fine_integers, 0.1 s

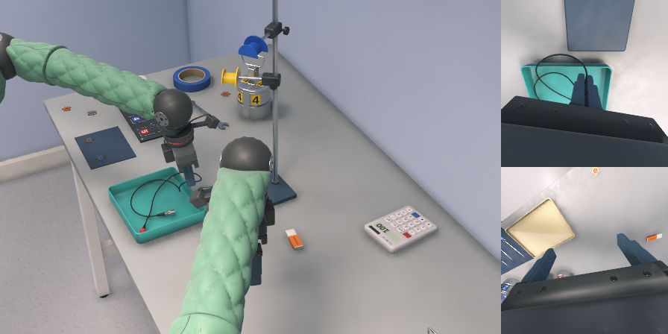R 730 -9 1051, 0 0 -100, 0 100 0, 110. L 667 442 889, 12 3 -99, 9 -100 -2, 3. Camera 563 -1037 2044, 13 79 -60, 98 -18 -2
73023,-864,105138,-7,-31396,41,11000,66740,44166,88940,-31104,-1407,-1895,282

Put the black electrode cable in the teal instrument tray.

73000,-889,105137,-10,-31407,21,11000,65378,41233,87673,-31111,420,-1884,599
